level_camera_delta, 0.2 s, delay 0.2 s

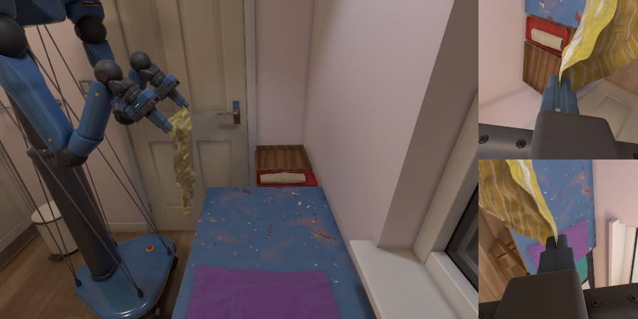R -246 289 753, 63 77 -3, 77 -64 -5, 2. L -233 289 987, 64 77 -3, -77 64 4, 2. Base. Camera 1504, -2 48 87, 100 5 0

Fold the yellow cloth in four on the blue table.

R500500500500500500501 L500500500500500500501 B500500500
